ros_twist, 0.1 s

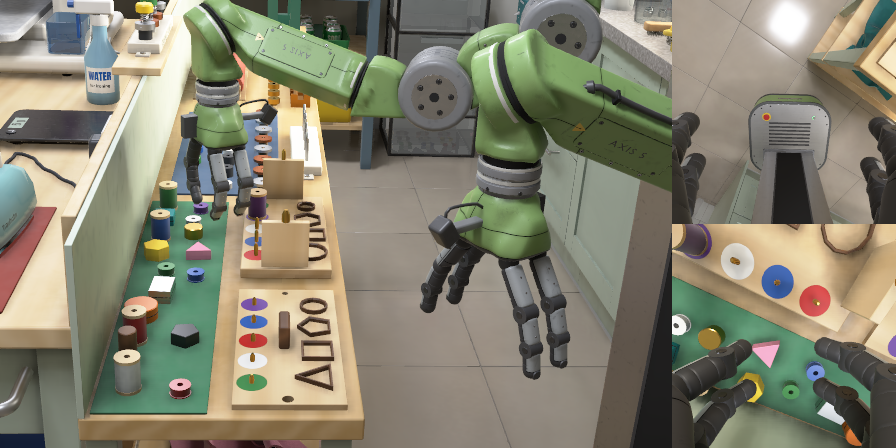R 386 -521 100, 0 -1 -100, 8 100 -1, 48, tips 18 -32 147, 18 32 147, -18 32 147, -18 -32 147. L 387 38 162, 0 0 -100, 0 -100 0, 126, tips 18 74 147, 18 -74 147, -18 -74 147, -18 74 147. Base. Camera 1023 626 636, -55 -74 -40, -81 58 4

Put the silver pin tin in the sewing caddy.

right_twist: {linear: {x: 0.197, y: 0.116, z: -0.049}, angular: {x: -0.01, y: -0.02, z: 0.15}}
right_gripper: {position: 0.048}
right_thumb: {thumb_x: 0.000, thumb_y: 0.000, thumb_z: 0.000}
right_index: {index_x: 0.000, index_y: 0.000, index_z: 0.000}
right_middle: {middle_x: 0.000, middle_y: 0.000, middle_z: 0.000}
right_ring: {ring_x: 0.000, ring_y: 0.000, ring_z: 0.000}
left_twist: {linear: {x: 0.000, y: 0.000, z: 0.000}, angular: {x: 0.00, y: 0.00, z: 0.00}}
left_gripper: {position: 0.126}
left_thumb: {thumb_x: 0.000, thumb_y: 0.000, thumb_z: 0.000}
left_index: {index_x: 0.000, index_y: 0.000, index_z: 0.000}
left_middle: {middle_x: 0.000, middle_y: 0.000, middle_z: 0.000}
left_ring: {ring_x: 0.000, ring_y: 0.000, ring_z: 0.000}
cmd_vel: {linear: {x: 0.000, y: 0.000}, angular: {z: 0.00}}
